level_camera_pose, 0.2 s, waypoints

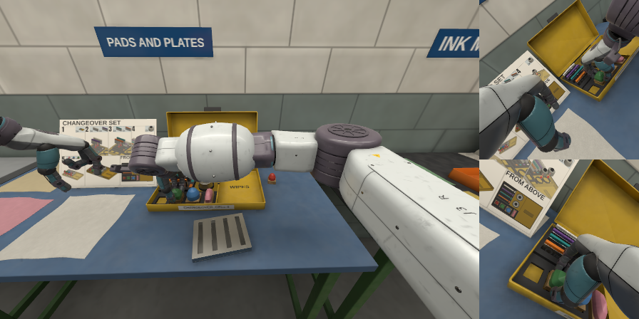R -244 404 474, 0 100 2, -2 -2 100, 34, tips 21 29 153, 30 83 154, 6 84 154. L -469 277 395, 0 100 1, -35 1 -94, 39, tips 21 -17 153, 21 -99 155, 8 -54 93. Base. Camera 1303, 0 48 88, 100 0 0
R439601368500600502498498600034t500500500i500500500m500500500 L383569349500600501465501406039t500500500i500500500m500500500 B500500500

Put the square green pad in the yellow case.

R439602368500600502498498600019t501510498i500492498m500498500 L383569349500600501465501406040m500499500
